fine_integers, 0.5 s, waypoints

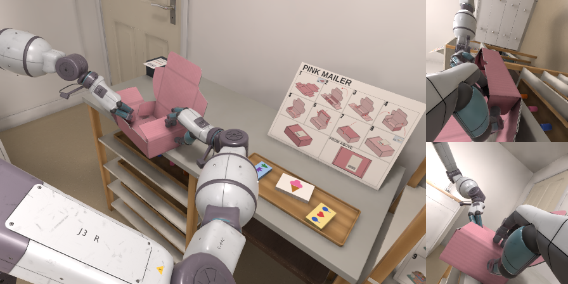R 688 -96 78, 7 72 -69, 8 69 72, 37, tips 21 29 154, 29 87 154, 6 85 154. L 674 132 41, 65 -16 -74, 16 98 -7, 0, tips 24 -46 132, 28 -64 135, 9 -55 79. Base. Camera 135 -665 641, 64 47 -60, 64 -76 9
68763,-9579,7828,1496,28565,12132,3716,2138,2874,15376,2943,8724,15441,578,8537,15395,67422,13203,4089,1662,24098,-1580,0,2380,-4576,13243,2796,-6399,13488,854,-5531,7881,0,0,0

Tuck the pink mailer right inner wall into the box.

68849,-8362,6634,2575,29675,8628,3708,2123,2883,15374,2938,8716,15443,578,8537,15495,67564,13150,3803,1626,24079,-1533,0,2718,-6256,12368,3188,-4820,12408,854,-5532,7869,0,-1,0
